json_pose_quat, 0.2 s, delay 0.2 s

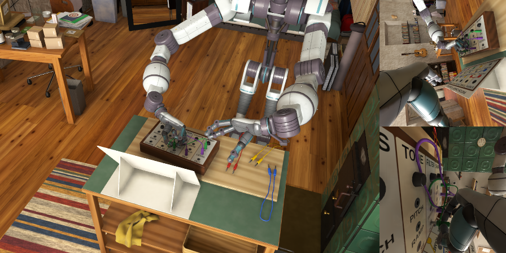R 811 -253 912, 79 31 -52, -31 95 10, 0, tips 24 43 133, 28 70 136, 9 56 78. L 993 13 1185, 66 -53 -53, 63 78 1, 119, tips 21 14 152, 30 -130 154, 6 -130 154. Base. Camera 1869 211 2044, -71 -26 -66, -38 92 4
{"right": {"position": [0.811, -0.253, 0.912], "rotation": [0.474, -0.111, 0.866, 0.119], "gripper": 0.000, "thumb": [0.024, 0.043, 0.133], "index": [0.028, 0.070, 0.136], "middle": [0.009, 0.056, 0.078]}, "left": {"position": [0.993, 0.013, 1.185], "rotation": [0.460, 0.292, 0.823, -0.160], "gripper": 0.119, "thumb": [0.021, 0.014, 0.152], "index": [0.030, -0.130, 0.154], "middle": [0.006, -0.130, 0.154]}, "base": [0.000, 0.000, 0.000]}

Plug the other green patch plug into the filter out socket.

{"right": {"position": [0.812, -0.252, 0.894], "rotation": [0.473, -0.111, 0.866, 0.119], "thumb": [0.027, 0.062, 0.123], "index": [0.032, 0.051, 0.124], "middle": [0.009, 0.056, 0.079]}, "left": {"position": [0.993, 0.013, 1.184]}}
